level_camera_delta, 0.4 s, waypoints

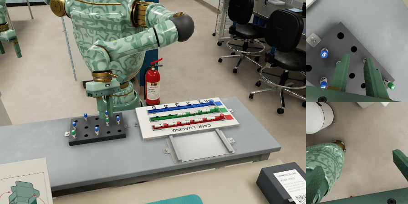R -734 491 1138, -1 100 0, -92 0 40, 110. L -167 516 660, 5 93 -36, -69 -23 -69, 24. Base. Camera 1457, 0 57 82, 100 0 0

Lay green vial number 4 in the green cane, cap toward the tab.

R500500500500500500500 L396513472479532464500
